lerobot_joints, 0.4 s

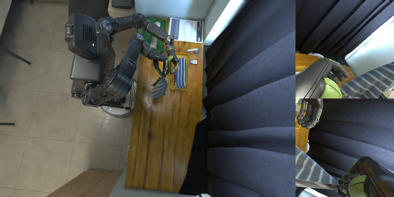R joints 144 0 -111 109 -99 103 -131, 428 -67 1150, 28 -87 -40, 95 32 -1, 0, tips 14 42 124, 21 50 126, 3 51 127, -12 47 122, -27 49 109. L joints 46 42 -52 90 142 -45 6, 476 42 970, -46 -88 -5, -88 47 -1, 40, tips 15 -19 125, 21 -74 126, 4 -74 125, -13 -74 122, -28 -77 109. Torso joints 355. Base. Camera 367 -360 1922, -2 20 -98, 100 8 0
{"right_j1.pos": 143.5, "right_j2.pos": 0.3, "right_j3.pos": -111.3, "right_j4.pos": 108.6, "right_j5.pos": -98.9, "right_j6.pos": 103.1, "right_j7.pos": -130.5, "right_grip.pos": 0, "right_thumb_x.pos": 14.1, "right_thumb_y.pos": 41.6, "right_thumb_z.pos": 124.4, "right_index_x.pos": 20.9, "right_index_y.pos": 50.4, "right_index_z.pos": 125.6, "right_middle_x.pos": 3.4, "right_middle_y.pos": 51.5, "right_middle_z.pos": 126.9, "right_ring_x.pos": -12.2, "right_ring_y.pos": 47.3, "right_ring_z.pos": 122.0, "right_little_x.pos": -27.5, "right_little_y.pos": 49.0, "right_little_z.pos": 109.1, "left_j1.pos": 46.5, "left_j2.pos": 42.3, "left_j3.pos": -52.4, "left_j4.pos": 90.2, "left_j5.pos": 142.3, "left_j6.pos": -45.0, "left_j7.pos": 5.9, "left_grip.pos": 42, "left_thumb_x.pos": 14.6, "left_thumb_y.pos": -19.1, "left_thumb_z.pos": 124.5, "left_index_x.pos": 21.1, "left_index_y.pos": -74.3, "left_index_z.pos": 125.5, "left_middle_x.pos": 4.2, "left_middle_y.pos": -74.0, "left_middle_z.pos": 125.2, "left_ring_x.pos": -13.0, "left_ring_y.pos": -74.4, "left_ring_z.pos": 121.6, "left_little_x.pos": -27.9, "left_little_y.pos": -77.2, "left_little_z.pos": 109.3, "t1.pos": 355.2, "forward.pos": 0.0, "left.pos": 0.0, "turn_left.pos": 0.0}

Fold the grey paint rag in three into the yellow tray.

{"right_j1.pos": 143.5, "right_j2.pos": 0.3, "right_j3.pos": -111.3, "right_j4.pos": 108.6, "right_j5.pos": -98.9, "right_j6.pos": 103.1, "right_j7.pos": -130.5, "right_grip.pos": 0, "right_thumb_x.pos": 17.4, "right_thumb_y.pos": 63.3, "right_thumb_z.pos": 114.3, "right_index_x.pos": 19.6, "right_index_y.pos": 36.4, "right_index_z.pos": 119.3, "right_middle_x.pos": 4.5, "right_middle_y.pos": 43.1, "right_middle_z.pos": 122.2, "right_ring_x.pos": -12.2, "right_ring_y.pos": 48.1, "right_ring_z.pos": 122.0, "right_little_x.pos": -27.2, "right_little_y.pos": 49.2, "right_little_z.pos": 109.1, "left_j1.pos": 46.5, "left_j2.pos": 42.3, "left_j3.pos": -52.4, "left_j4.pos": 90.2, "left_j5.pos": 142.3, "left_j6.pos": -44.9, "left_j7.pos": 5.9, "left_grip.pos": 42, "left_thumb_x.pos": 14.7, "left_thumb_y.pos": -19.0, "left_thumb_z.pos": 124.5, "left_index_x.pos": 21.1, "left_index_y.pos": -74.8, "left_index_z.pos": 125.5, "left_middle_x.pos": 4.3, "left_middle_y.pos": -73.3, "left_middle_z.pos": 125.2, "left_ring_x.pos": -13.0, "left_ring_y.pos": -73.7, "left_ring_z.pos": 121.5, "left_little_x.pos": -27.9, "left_little_y.pos": -77.4, "left_little_z.pos": 109.3, "t1.pos": 355.2, "forward.pos": 0.1, "left.pos": 0.0, "turn_left.pos": 0.0}
